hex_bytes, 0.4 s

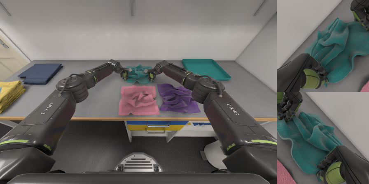R 103 528 604, -1 100 1, -31 -1 95, 1, tips 15 33 124, 21 49 125, 4 50 125, -13 47 122, -27 49 110. L -107 526 616, 1 100 1, -31 2 -95, 0, tips 14 -40 125, 21 -54 127, 1 -52 126, -13 -47 122, -28 -49 109. Base. Head 0 49. Camera 1345, 0 75 66, 100 0 0

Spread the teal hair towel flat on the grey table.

7D1809710800800800FFF80680C8038008008007FF7F37FB8008008008008008007D980370C800800800FFF800800800800800800800800800800800800800800800800800800800800
